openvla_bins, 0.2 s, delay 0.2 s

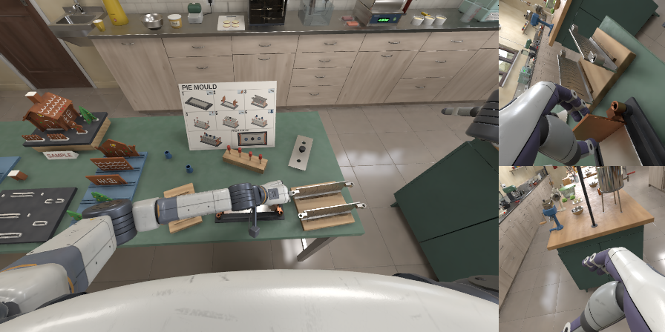R 513 -110 426, 22 -29 93, 96 26 -14, 96, tips 15 -12 123, 21 106 124, 4 106 125, -13 107 122, -28 104 102. L 103 121 714, 10 18 98, -98 16 7, 32, tips 14 -23 124, 24 -70 125, 6 -70 125, -10 -40 62, -22 -40 56. Base. Head -3 55. Camera 725, 0 -57 -82

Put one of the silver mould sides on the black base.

128 128 128 128 128 128 255 128 128 128 128 128 128 128 128 128 128 128 128 128 128 128 128 121 118 128 128 128 88 128 128 128 128 128 128 128 128 128 128 128 129 128 128 128 128 128 128 128 128
